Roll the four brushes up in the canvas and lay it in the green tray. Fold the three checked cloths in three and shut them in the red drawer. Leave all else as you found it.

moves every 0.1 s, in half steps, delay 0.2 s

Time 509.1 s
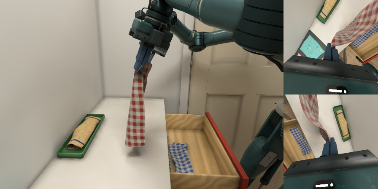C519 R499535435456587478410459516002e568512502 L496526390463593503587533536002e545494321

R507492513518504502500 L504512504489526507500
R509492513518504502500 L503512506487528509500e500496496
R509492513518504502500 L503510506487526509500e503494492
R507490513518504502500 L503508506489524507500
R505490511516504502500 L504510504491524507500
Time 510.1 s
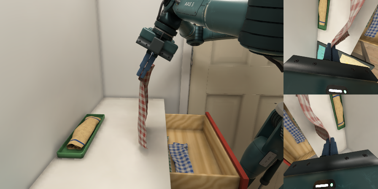C519 R503531441453588506412453510002e564505500 L497531393453588505588547490002e545495319

hold
hold
hold
hold
hold
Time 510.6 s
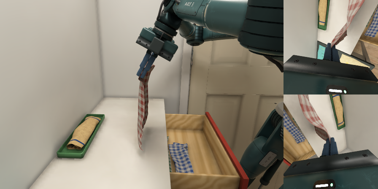C519 R503531441453588506412453510002e564505499 L497531393453588505588547490002e545495319

hold
hold
hold
hold
hold
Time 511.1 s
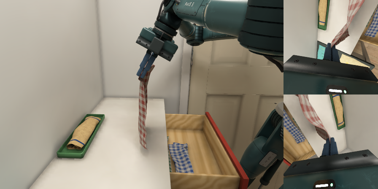C519 R503531441453588506412453510002e564505499 L497531393453588505588547490002e545495319

hold
hold
hold
hold
hold
